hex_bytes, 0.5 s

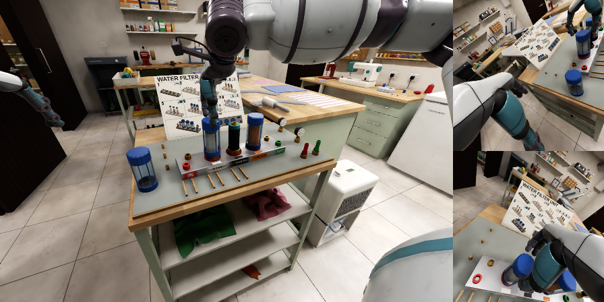R -49 190 522, -2 100 0, -21 0 98, 65, tips 21 15 153, 34 101 155, 9 100 155. L -445 164 343, 1 100 1, -14 1 -99, 119, tips 21 14 152, 30 -130 154, 6 -130 154. Camera 390, 0 52 85, 100 0 0

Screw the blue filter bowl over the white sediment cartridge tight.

7EE9547C98157B280173F800800800800800800800800800800801800800800800000800800800800800800800800800
